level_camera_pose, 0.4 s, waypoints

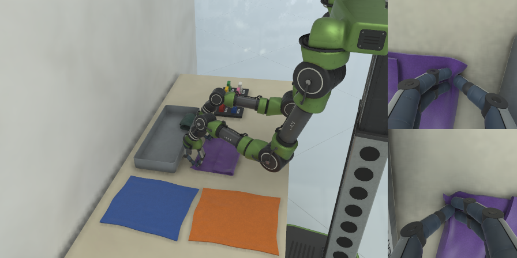R 26 1062 1523, 7 100 0, 100 -7 -1, 0, tips 0 -5 145, 12 7 147, -12 10 146. L -35 1062 1318, 7 100 -2, -95 8 29, 2, tips 0 10 146, 12 -9 146, -12 -10 147. Base. Camera 1080, -2 55 83, 100 4 0
R507765631507600500600493499000t500500500i500500500m500500500 L491765580507600498405508529002t500500500i500500500m500500500 B500500500

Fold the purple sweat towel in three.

Rt500512493i500488495m500491496 L491765580506600498404507529000t500485493i500511496m500509496
